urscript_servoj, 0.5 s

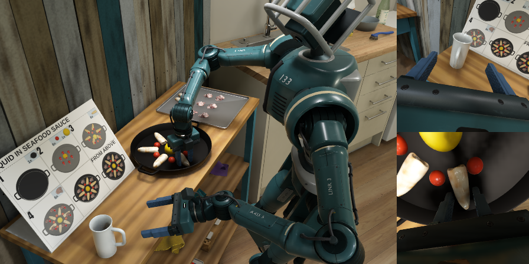R joints 81 22 -104 95 80 -74 -48, 431 -55 21, -1 -1 -100, -84 -55 1, 37. L joints 0 72 -30 124 -24 -42 -88, 496 339 135, 97 1 -25, 2 -100 1, 94. Torso joints 442. Base. Camera 334 1002 871, 3 -83 -56, -100 -4 -1
servoj([1.4150, 0.3808, -1.8153, 1.6532, 1.4014, -1.2916, -0.8377]) # right
rq_move(169) # right
servoj([0.0067, 1.2482, -0.5167, 2.1638, -0.4129, -0.7355, -1.5274]) # left
rq_move(37) # left
set_torso([0.442])
set_base([0.000, 0.000, 0.0000])

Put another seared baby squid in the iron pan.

servoj([1.5218, 0.5955, -1.7418, 1.8077, 1.4860, -1.3912, -0.7107]) # right
servoj([0.0065, 1.2462, -0.5174, 2.1622, -0.4151, -0.7349, -1.5278]) # left
set_torso([0.443])
